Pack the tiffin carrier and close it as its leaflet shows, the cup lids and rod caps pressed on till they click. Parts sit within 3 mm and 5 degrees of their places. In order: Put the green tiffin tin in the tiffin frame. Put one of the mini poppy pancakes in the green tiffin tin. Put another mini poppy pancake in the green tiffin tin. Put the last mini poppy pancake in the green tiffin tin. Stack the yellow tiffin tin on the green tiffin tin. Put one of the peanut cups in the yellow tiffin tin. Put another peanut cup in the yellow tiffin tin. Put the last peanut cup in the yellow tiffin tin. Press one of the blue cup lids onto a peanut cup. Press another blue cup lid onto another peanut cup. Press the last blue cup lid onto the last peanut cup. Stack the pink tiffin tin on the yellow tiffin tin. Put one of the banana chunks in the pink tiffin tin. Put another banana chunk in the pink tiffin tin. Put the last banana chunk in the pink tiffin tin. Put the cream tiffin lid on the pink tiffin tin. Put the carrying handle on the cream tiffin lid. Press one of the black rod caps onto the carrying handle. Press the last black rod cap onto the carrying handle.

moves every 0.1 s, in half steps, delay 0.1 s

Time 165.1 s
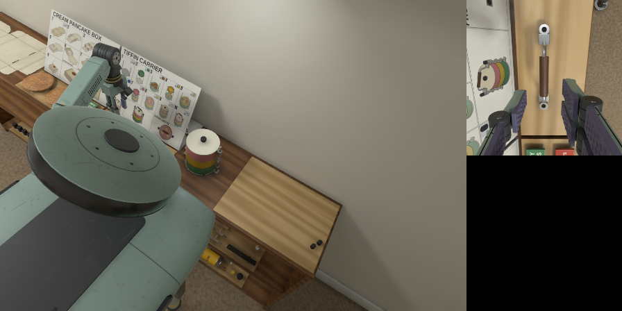C552 R414716463500600499449500414039e398677377

R500500500
R500504500
R500522500
R500546500
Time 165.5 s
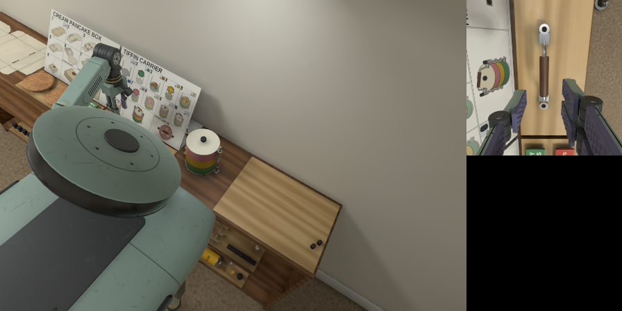C552 R414717463500600500449500414039e398677377

R502568500500502500500
R502580500
R500576498
R500562498
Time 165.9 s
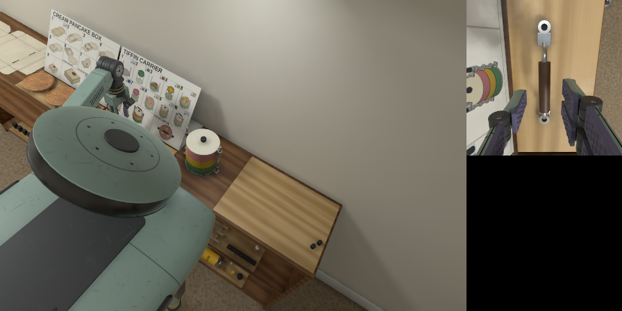C552 R415731463500600500448500414039e395683376

R500544500
R500532500
hold
R500504500
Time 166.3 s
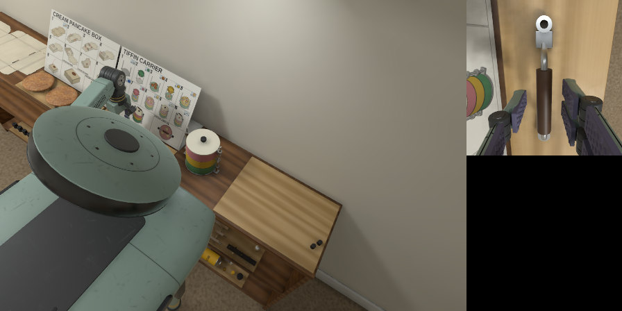C552 R415740463500600500448500414039e394688376

hold
R500500500500500500469
hold
hold
hold
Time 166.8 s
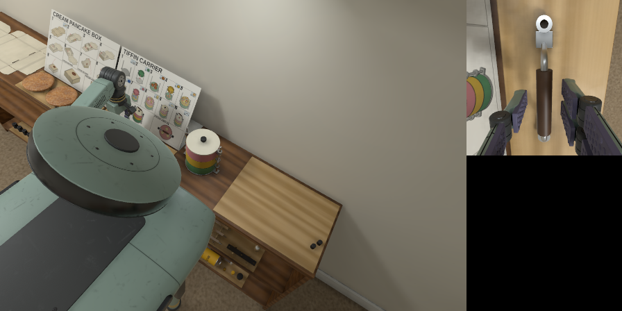C552 R415740463500600500448500414035e394688376

hold
hold
hold
hold
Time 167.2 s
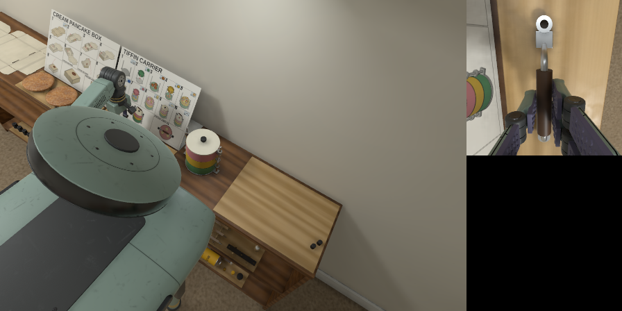C552 R415740463500600500448500414015e394688376

hold
hold
hold
hold
R502470500
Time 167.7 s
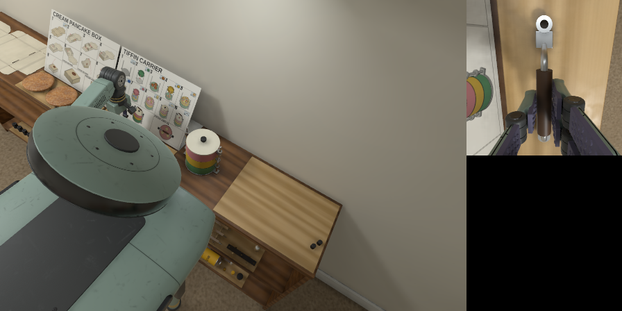C552 R415740463500600500448500414015e394688376

R506440499
R523412492
R540406484
R560410480
